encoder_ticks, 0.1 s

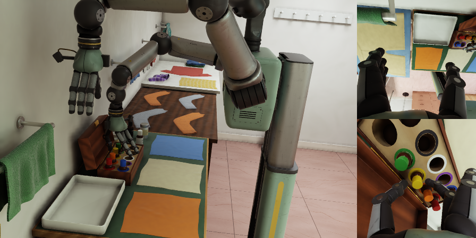R joints 101 6 -118 82 -64 15 15, 552 -3 88, -2 3 -100, -88 47 3, 37, tips 0 -28 145, 23 99 133, 0 27 146, -23 102 129. L joints -24 146 22 84 -80 51 -158, 522 425 423, 0 0 -100, 0 -100 0, 126, tips 0 76 145, 23 -74 147, 0 -74 147, -23 -74 147. Torso joints 740. Base. Camera 208 1389 733, 6 -94 -33, -99 -9 8
3194,2113,709,2977,1325,2224,2221,37,0,-28,145,23,99,133,0,27,146,-23,102,129,1776,3712,2297,3003,1135,2626,252,126,0,76,145,23,-74,147,0,-74,147,-23,-74,147,740,0,0,2048

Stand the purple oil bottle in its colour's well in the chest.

3208,2118,718,2987,1314,2233,2224,37,0,-29,145,23,102,129,0,27,146,-23,102,130,1776,3712,2298,3004,1135,2626,252,126,0,76,145,23,-74,147,0,-74,147,-23,-74,147,740,0,0,2048
